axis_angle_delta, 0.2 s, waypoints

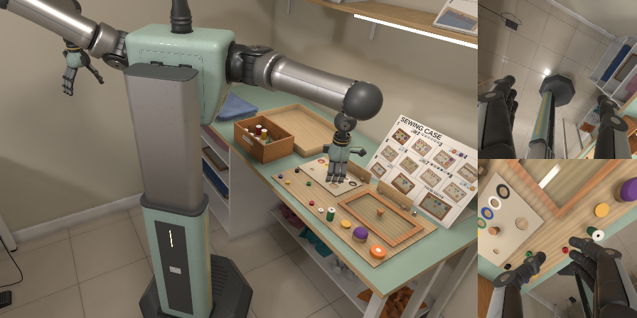R 163 -538 149, 1 0 -100, -99 -14 -1, 37, tips 0 -28 145, 23 27 147, 0 27 147, -23 27 147. L 198 526 370, 1 0 -100, 90 -43 1, 126, tips 0 76 145, 23 -74 147, 0 -74 147, -23 -74 147. Base. Camera -931 -437 917, 80 20 -56, 26 -97 2

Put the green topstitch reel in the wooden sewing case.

right position: -8.8 -1.1 -2.3; rotation: 0.01 -0.02 -1.00 5.9; gripper: 3.7; thumb: 0.0 0.0 0.0; index: 0.0 -0.1 0.0; middle: 0.0 0.0 0.0; ring: 0.0 -0.1 0.0
left position: -0.1 0.1 0.0; rotation: 0.58 -0.67 -0.46 0.3
base: 0.0 0.0 0.1
